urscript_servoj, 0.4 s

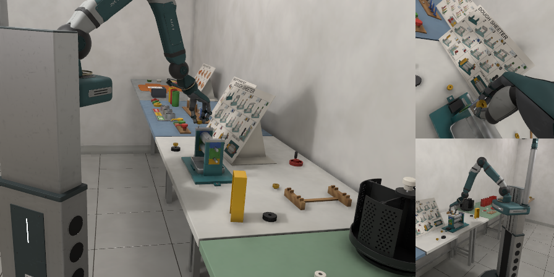R joints 33 39 122 -19 0, 492 -260 1039, 0 0 -100, 84 -54 0, 17, tips 15 30 124, 21 61 126, 4 62 126. Torso joints 849. Base. Camera -944 -892 1389, 89 37 -26, 39 -92 6
servoj([0.5719, 0.6834, 2.1376, -0.3257, 0.0015])
rq_move(210)
set_thumb([0.015, 0.030, 0.124])
set_index([0.021, 0.061, 0.126])
set_middle([0.004, 0.062, 0.126])
set_torso([0.849])
set_base([0.000, 0.000, 0.0000])

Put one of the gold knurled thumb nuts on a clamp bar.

servoj([0.5669, 0.6892, 2.1574, -0.3797, -0.0544])
rq_move(250)
set_thumb([0.015, 0.041, 0.121])
set_index([0.020, 0.054, 0.123])
set_middle([0.005, 0.057, 0.123])
set_base([0.000, 0.000, -0.0001])
